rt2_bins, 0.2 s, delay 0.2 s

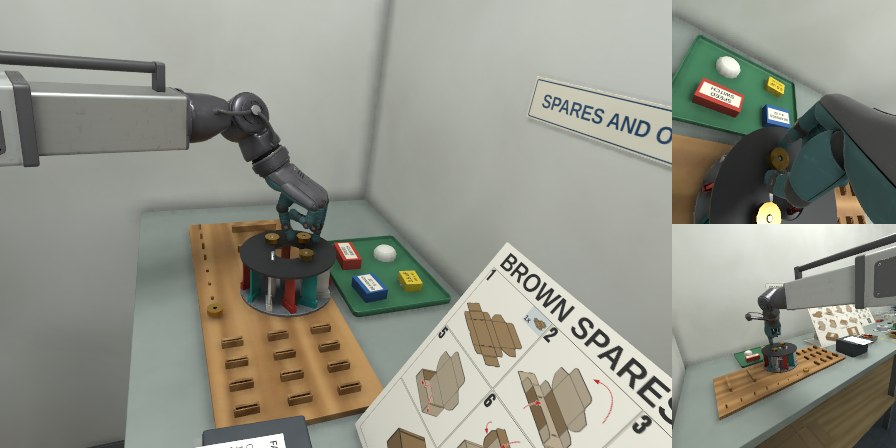R 783 30 961, -1 0 -100, 82 -57 -1, 11, tips 14 26 122, 15 70 123, 7 33 78, -8 30 71, -16 30 61. Base. Camera 439 -605 1335, 49 76 -43, 86 -50 9

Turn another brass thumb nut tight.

0 129 128 128 128 127 212 242 128 130 128 128 127 128 128 128 128 128 128 128 128 128 128 128 128 128
